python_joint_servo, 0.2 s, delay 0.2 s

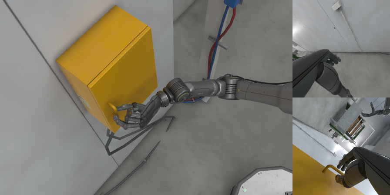R joints 30 37 108 -128 38 84, 797 -340 1192, 98 -18 8, 18 98 0, 20, tips 18 37 148, 28 74 150, 8 75 150, -12 48 79, -26 46 71. L joints 44 57 97 54 -100 18, 689 496 1150, 0 0 -100, -100 0 0, 114, tips 18 13 147, 25 -124 148, 5 -124 149, -15 -125 145, -33 -123 122. Torso joints 748. Camera 631 138 2282, 5 -44 -90, -99 7 -9
right.servo_j([0.527, 0.639, 1.879, -2.241, 0.658, 1.465])
right.gripper.move(0.020)
right.move_thumb(0.018, 0.037, 0.148)
right.move_index(0.028, 0.074, 0.150)
right.move_middle(0.008, 0.075, 0.150)
right.move_ring(-0.012, 0.048, 0.079)
right.move_little(-0.026, 0.046, 0.071)
left.servo_j([0.776, 0.986, 1.693, 0.939, -1.746, 0.308])
left.gripper.move(0.114)
left.move_thumb(0.018, 0.013, 0.147)
left.move_index(0.025, -0.124, 0.148)
left.move_middle(0.005, -0.124, 0.149)
left.move_ring(-0.015, -0.125, 0.145)
left.move_little(-0.033, -0.123, 0.122)
torso.move(0.748)

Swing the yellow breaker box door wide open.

right.servo_j([0.541, 0.631, 1.850, -2.239, 0.646, 1.446])
right.gripper.move(0.004)
right.move_thumb(0.018, 0.044, 0.148)
right.move_index(0.028, 0.063, 0.149)
right.move_middle(0.008, 0.065, 0.149)
right.move_little(-0.025, 0.046, 0.071)
left.servo_j([0.775, 0.988, 1.693, 0.941, -1.746, 0.308])
